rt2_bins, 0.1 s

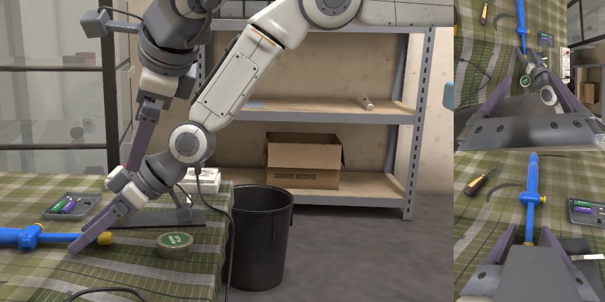R 978 -86 437, 74 5 -67, 7 -100 0, 60. L 855 7 632, 36 -49 -79, 6 -84 54, 80. Camera 696 609 780, 6 -96 -26, -100 -7 1

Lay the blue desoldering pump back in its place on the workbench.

0 121 127 140 128 128 128 1 128 128 128 128 128 128 1
